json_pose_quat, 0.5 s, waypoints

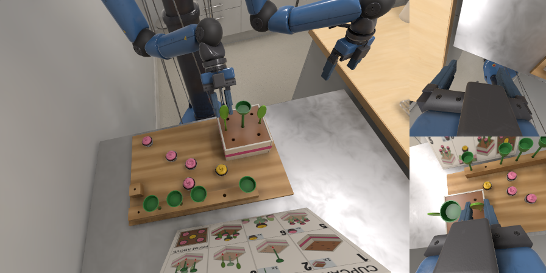R 490 79 204, 67 0 -74, 0 -100 0, 29. L 376 513 147, 0 0 -100, 21 -98 0, 94. Base. Camera 860 34 697, -52 -5 -86, 15 98 -15
{"right": {"position": [0.490, 0.079, 0.204], "rotation": [0.000, 0.934, 0.001, 0.358], "gripper": 0.029}, "left": {"position": [0.376, 0.513, 0.147], "rotation": [0.001, -0.995, -0.103, 0.000], "gripper": 0.094}, "base": [0.000, 0.000, 0.000]}

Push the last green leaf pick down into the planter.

{"right": {"position": [0.490, 0.079, 0.163], "gripper": 0.027}, "left": {"position": [0.376, 0.512, 0.147], "rotation": [-0.001, -0.995, -0.102, 0.000]}}
